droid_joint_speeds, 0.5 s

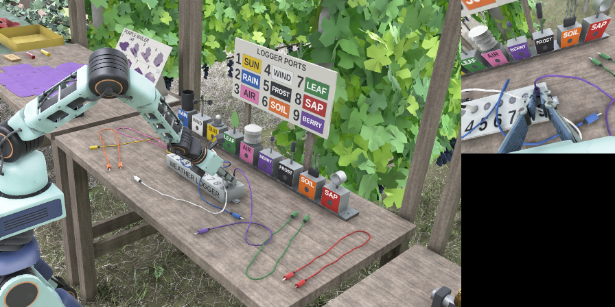R joints 63 49 44 115 16 -14 -59, 618 -203 71, 72 -1 -70, -1 -100 1, 11. Torso joints 367. Base. Camera -387 -1300 922, 60 66 -45, 75 -66 5

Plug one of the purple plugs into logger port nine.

[0.06, 0.00, 0.06, 0.03, -0.04, -0.04, 0.01, 0.84, 0.001, 0.000, 0.000, 0.000]
